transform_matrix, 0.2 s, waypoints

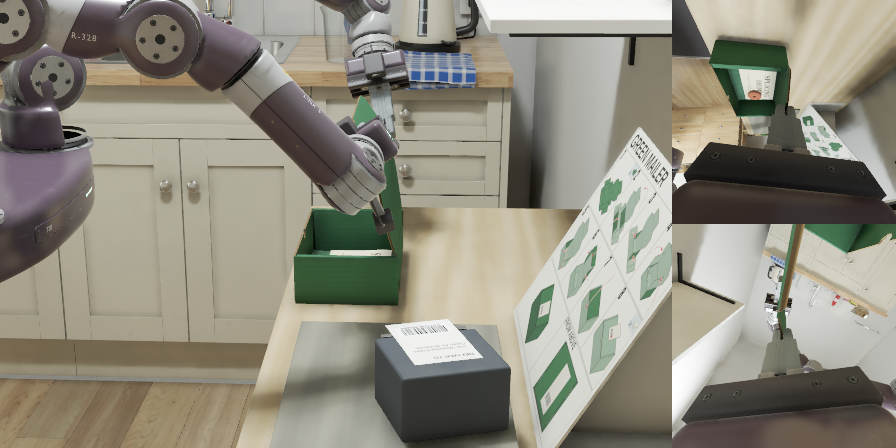R 524 109 1039, 1 100 1, -83 1 -56, 2. L 552 352 993, 17 -55 -82, 98 0 21, 2. Base. Camera 592 -1374 1380, -7 95 -30, 100 7 -1
right matrix: 0.563 -0.826 0.007 0.524 0.001 0.009 1.000 0.109 -0.826 -0.563 0.006 1.039; gripper: 0.002
left matrix: 0.117 0.978 0.170 0.552 0.833 -0.004 -0.554 0.352 -0.541 0.207 -0.815 0.993; gripper: 0.002
base: 0.000 0.000 0.000

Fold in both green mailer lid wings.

right matrix: 0.809 -0.588 -0.013 0.514 0.014 -0.004 1.000 0.108 -0.588 -0.809 0.005 1.030; gripper: 0.000
left matrix: 0.112 0.978 0.174 0.552 0.833 0.003 -0.554 0.353 -0.542 0.207 -0.814 0.994; gripper: 0.000
